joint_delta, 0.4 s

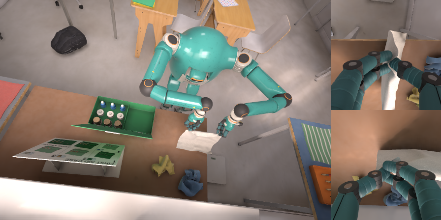R joints 106 40 -67 104 76 -95 -9, 494 -11 167, 20 -1 -98, -8 100 -3, 0, tips 0 -2 143, 12 3 143, -12 2 147. L joints 97 71 -64 120 -100 87 71, 492 188 170, 21 1 -98, 98 0 21, 0, tips 0 14 143, 12 2 145, -12 2 145. Torso joints 391. Base. Camera 840 -290 1028, -45 12 -89, -11 98 18

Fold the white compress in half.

R465496479546485512545500t500511494i500495498m500485492 L468509471551478473540500t500488495i500509496m500509496 B500500500
